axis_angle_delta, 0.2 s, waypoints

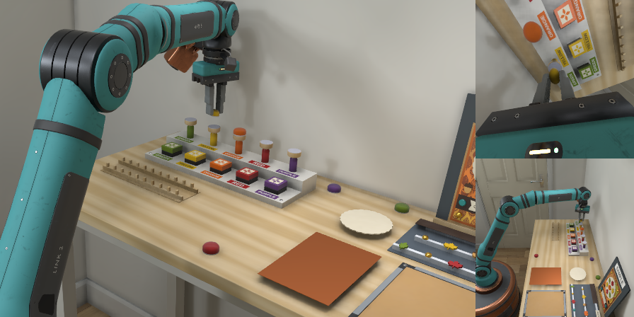R 896 209 936, 0 0 -100, -95 31 0, 19. Base. Camera -275 -630 1380, 78 51 -37, 56 -83 5

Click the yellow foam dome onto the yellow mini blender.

position: 0.1 0.0 -0.4; rotation: 0.80 -0.57 0.19 0.2; gripper: 1.4
base: 0.0 0.0 0.0
